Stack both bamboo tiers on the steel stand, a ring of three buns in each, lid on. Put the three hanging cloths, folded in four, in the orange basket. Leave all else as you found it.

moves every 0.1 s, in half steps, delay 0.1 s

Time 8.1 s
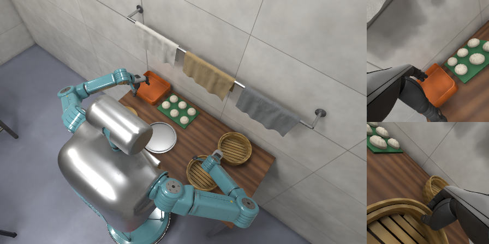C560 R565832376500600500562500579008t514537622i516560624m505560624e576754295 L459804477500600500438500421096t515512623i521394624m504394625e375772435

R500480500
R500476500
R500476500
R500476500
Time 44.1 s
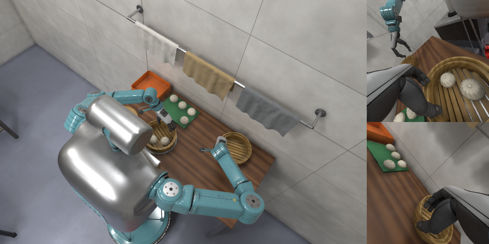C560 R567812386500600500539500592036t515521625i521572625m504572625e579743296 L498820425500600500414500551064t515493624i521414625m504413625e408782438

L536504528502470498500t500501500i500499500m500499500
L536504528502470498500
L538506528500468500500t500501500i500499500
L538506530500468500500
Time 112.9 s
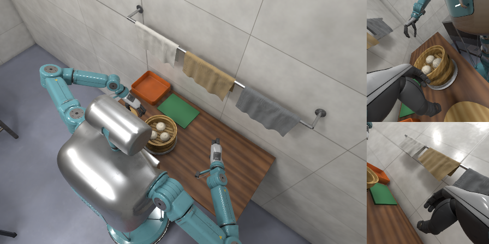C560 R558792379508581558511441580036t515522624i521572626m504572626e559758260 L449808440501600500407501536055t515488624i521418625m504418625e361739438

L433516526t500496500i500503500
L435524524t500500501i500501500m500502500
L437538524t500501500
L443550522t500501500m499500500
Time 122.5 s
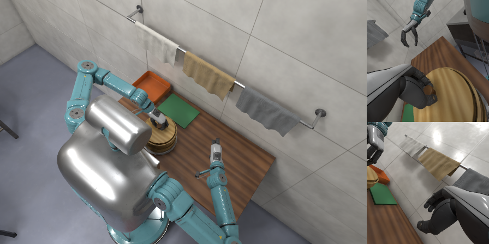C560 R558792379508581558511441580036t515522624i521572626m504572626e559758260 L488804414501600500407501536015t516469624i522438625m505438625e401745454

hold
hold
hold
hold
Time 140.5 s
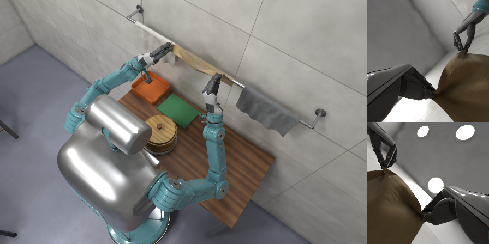C560 R546681403534464587447417486000t514541625i519550626m505550625e558780329 L499681439582469548492576564000t513458625i522451625m504452626e409767448

R496438492496500504500 L498440492494500504500
R498438492494500504500 L498440494494500504500
R498440494494500504500 L498440492494502504500
R498444494494500504500 L496442492494500504500
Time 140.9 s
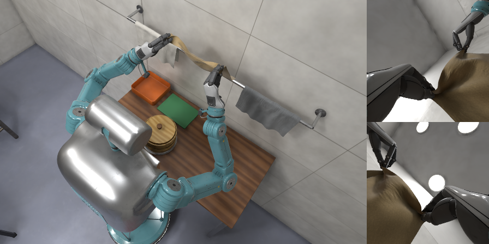C560 R545670402535468588449415489000t514541625i519551626m505550625e565768334 L499670438583473548490578561000t513458625i522451625m504452626e410752453

R498450494494500504500 L496450494494500504500
R498460494496500504500 L498460496
R498472496 L498470496498500502500
R500484498498500502500 L500484498498500502500
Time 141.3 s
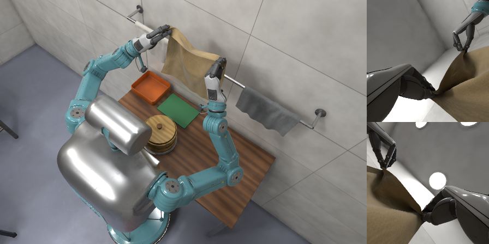C560 R545661401536471589451413492000t514541625i519551626m505550625e568758337 L498661437584476549488580559000t513458625i522451625m504452626e410741455

hold
R500500500500500500500
hold
hold
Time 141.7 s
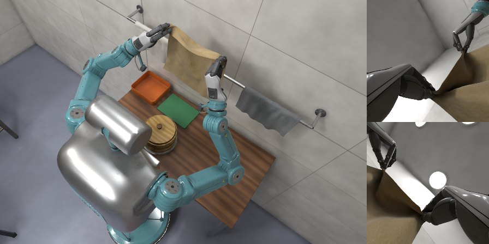C560 R545661401536472589452413492000t514541625i519551626m505550625e568757337 L498660437584477549488580559000t513458625i522451625m504452626e410740455

hold
hold
hold
hold
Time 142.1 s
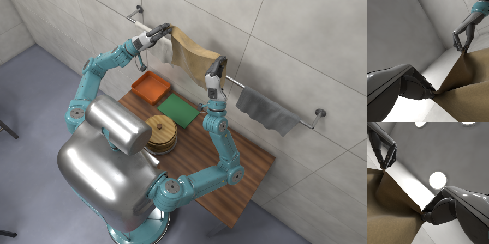C560 R545660401536472589452413492000t514541625i519551626m505550625e568757337 L498660437584477549488580559000t513458625i522451625m504452626e410741455

hold
hold
hold
hold
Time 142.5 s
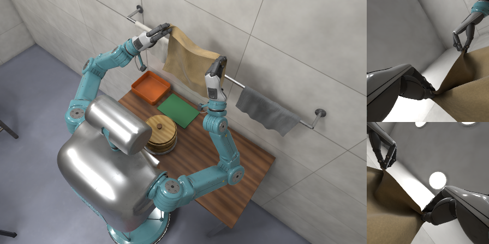C560 R545661401536472589452413492000t514541625i519551626m505550625e568757337 L498660437584477549488580559000t513458625i522451625m504452626e410741455

hold
hold
hold
hold
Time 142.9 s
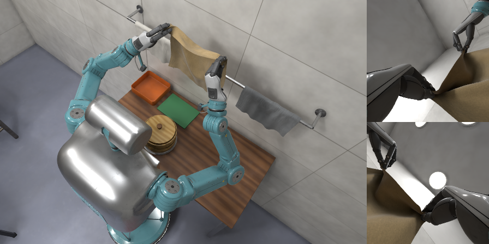C560 R545661401536472589452413492000t514541625i519551626m505550625e568757337 L498660437584477549488580559000t513458625i522451625m504452626e410741455

hold
hold
B500500493
B501499480
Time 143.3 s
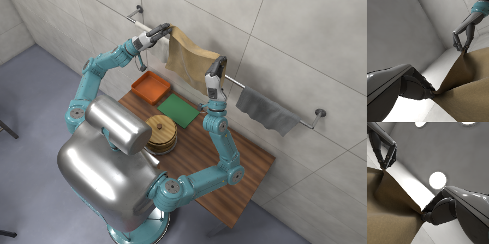C560 R545660401537472589451413492000t514541625i519551626m505550625e568757336 L499660436584477549488580559000t513458625i522451625m504452626e411741455

B502497465
B503496452
B503496442
B503496435
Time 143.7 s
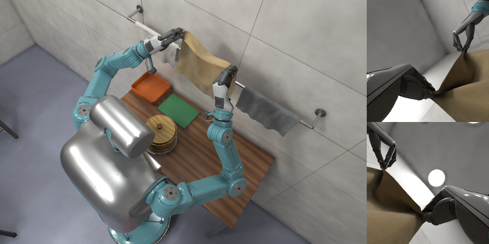C560 R556661386549472582451413499000t514541625i519551626m505550625e569757319 L515660428590477536496580560000t513458625i522452625m504452626e430741459

B503495431
B503495431
B503495434
B503496441
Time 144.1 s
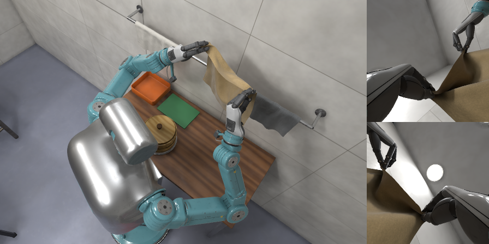C560 R568661362565472570452413510000t514541625i519551626m505550625e566757294 L537660411596477517509580559000t513458625i522452625m504452626e460741459

B502497451
B501497464
B501498478
B501500492
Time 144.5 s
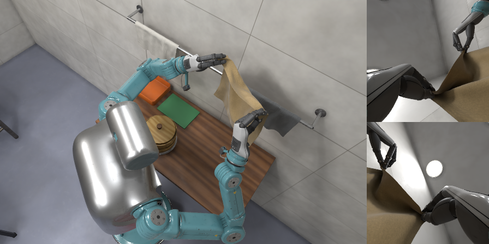C560 R571661347573472562453413515000t514541625i519551626m505550625e562757280 L547660400597477505516580558000t513458625i522452625m504452626e477741457

hold
hold
hold
hold
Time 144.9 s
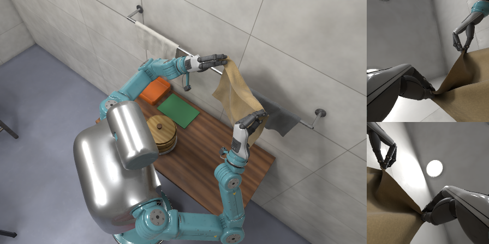C560 R571660347573472562453413515000t514541625i519551626m505550625e562757280 L546660400597477505516580558000t513458625i522452625m504452626e477741457

hold
hold
hold
hold
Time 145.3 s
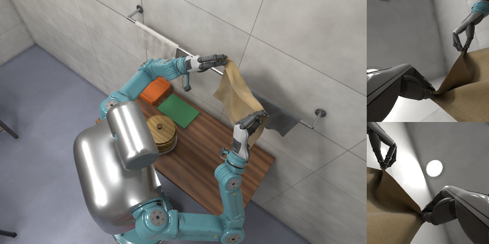C560 R571661347573472562453413515000t514541625i519551626m505550625e562757280 L547660400597477505516580558000t513458625i522452625m504452626e477741457

hold
hold
hold
hold
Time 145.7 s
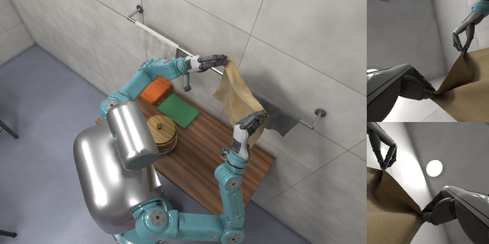C560 R571661347573472562453413515000t514541625i519551626m505550625e562757280 L547660400597477505516580558000t513458625i522452625m504452626e477741457

hold
hold
hold
hold
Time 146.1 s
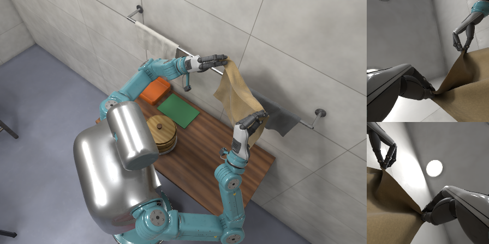C560 R571661347573472562453413515000t514541625i519551626m505550625e562757280 L547660400597477505516580558000t513458625i522452625m504452626e477741457

hold
R510510505496500504500 L506510504496498504500
R523522509493498510500 L514522507493496510500
R535536514489498515500 L523536509489494517500
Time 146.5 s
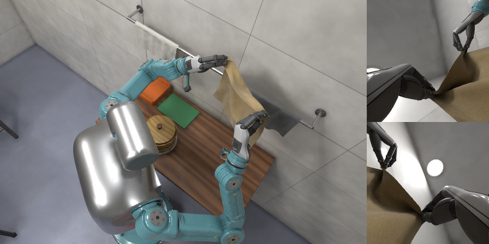C560 R574664349574477563457411518000t514541625i519551626m505550625e562758279 L549664401598482508511583555000t513458625i522452625m504452626e477742457

R541546518487496519500 L527544510487492521500
R541550518487496521500 L527550510485490523500
R539552514487496521500 L524552507483490523500
R537554510485498521500 L520554503483490523500
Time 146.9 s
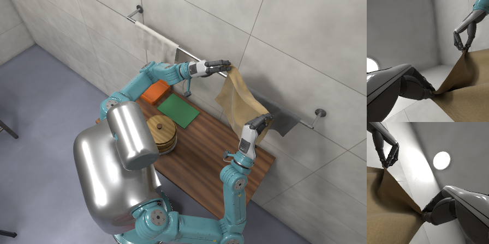C560 R582674352574492567468408524000t514541624i519551626m505550625e561760274 L554674403599497515496588547000t513458625i522452625m504452626e479745455

R535556508485498521500 L518556499485490523500
R530556506485496519500 L516558495485490521500
R528560506485496519500 L514560493485490521500
R528562502485496521500 L511562491485490523500
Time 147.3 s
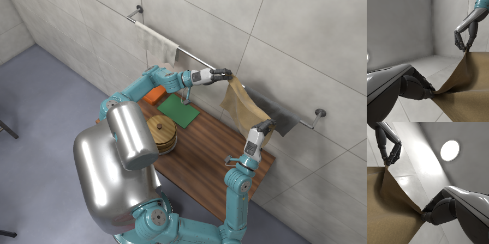C560 R589687353573510568481408534000t514542624i519551626m505550625e559761267 L557687403597515521478591536000t513457625i522451625m504452626e482749452

R528564502487496521500 L509562491485490523500i497515493e515512487
R524566501487496519500 L509566491485492521500e511514487
R522566501485498519500 L509568489485492521500
R520562499487498519500 L507564490487492521500
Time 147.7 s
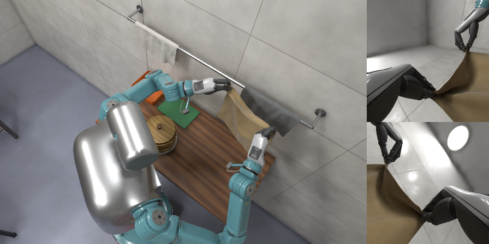C560 R594703354568529568495410544000t514542624i519551626m505550625e557762261 L559703401591534525460589523000t513456625i524452625m504451626e485752449

R518558497489498517500 L507558492489492519500
R512548497491498513500 L506546494491494515500
R508534498493498508500 L504532496493496510500
R504516500 L502518498
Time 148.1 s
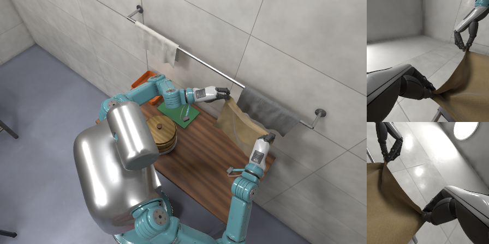C560 R597712353564538567501413549000t514542624i519551626m505550625e555763256 L560712400586544526452586516000t513456625i524452625m504451626e487756446

hold
R498500500
hold
hold
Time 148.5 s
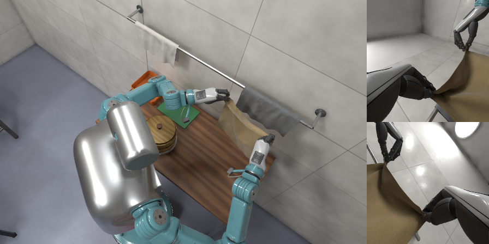C560 R597713353564539567501413549000t514542624i519551626m505550625e555763256 L560713400586544526451586516000t513456625i524452625m504451626e487757446

L500498500500498500500
hold
hold
hold
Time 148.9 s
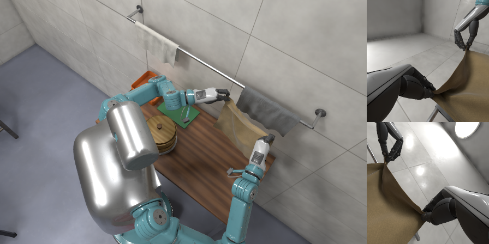C560 R597713353564539567501413549000t514542624i519551626m505550625e555763256 L560712400586544527451586515000t513456625i524452625m504451626e488756446

hold
hold
hold
hold
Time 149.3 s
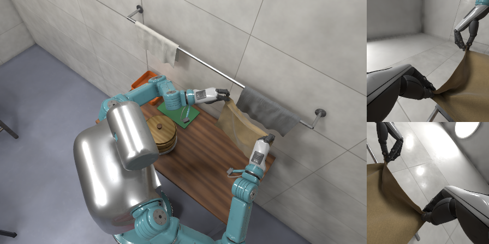C560 R597713353564539567501413549000t514542624i519551626m505550625e555763256 L560712400586544526451586515000t513456625i524452625m504451626e488756446

hold
hold
hold
hold
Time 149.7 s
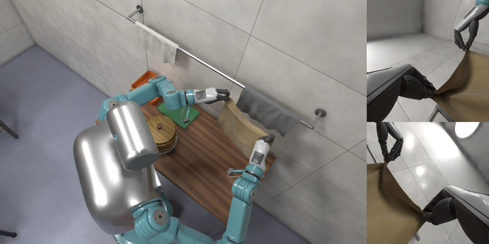C560 R597713353564539567501413549000t514542624i519551626m505550625e555763256 L560712400586544526451586515000t513456625i524452625m504451626e488756446

hold
hold
R504516500496498506500 L500516496496498504500
R506534500495498510500 L500534492493496510500
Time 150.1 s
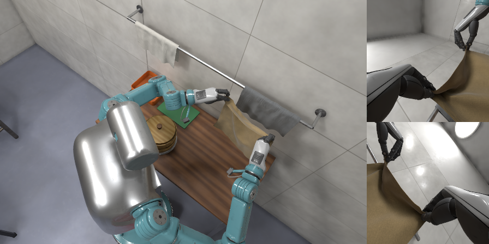C560 R597714353563540567502413550000t514542624i519551626m505550625e555763256 L560714399585545526450585514000t513456625i524452625m504451626e488757445

R510552497491498515500 L499552488489494517500
R510562495487498519500 L499562488487492521500
R510568495485496521500 L497568486485490523500e513520477
R510570495485496521500 L495568484485490523500e511520477
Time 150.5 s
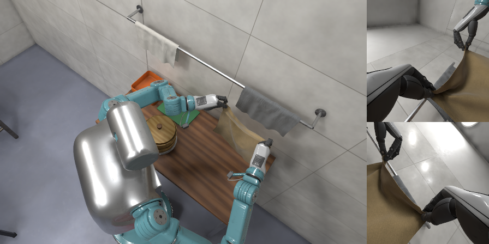C560 R599729352554555564513420558000t514542624i519551626m505550625e553763251 L559728396575561526437577502000t513456625i524452625m504451626e490761441

R508570498485496521500 L495570484485490523500t504478491e511522475
R506568498485496521500 L495568486485490523500
R506568500485496521500 L493568486483490523500
R506568500485498521500 L493568486485490523500
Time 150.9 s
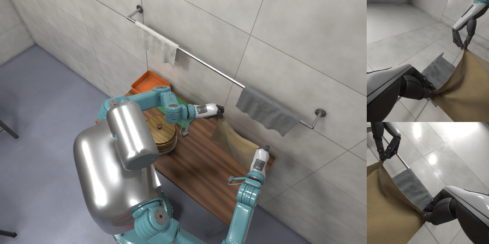C560 R600744352543569558523429566000t514542624i519551626m505550625e552763248 L557744393562575523425565489000t513455625i524452625m504451626e492767436

R502568498485498519500 L491568485485490523500
R500568498485496519500 L489568485485490521500
R500568496487496519500 L489568485485490521500
R500566496487496519500 L489568485485492521500e495526480
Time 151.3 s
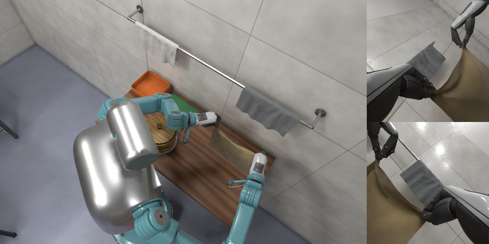C560 R599757351533578553530438573000t514542624i519551626m505550625e551764248 L555757390550585519418553479000t513455625i524451625m504451626e492774430

R498560494487498519500 L489562485487492521500
R498554494489498517500 L489554487489492519500
R498544496491498513500 L491542489491494513500
R500530496493498508500 L494530492493496508500
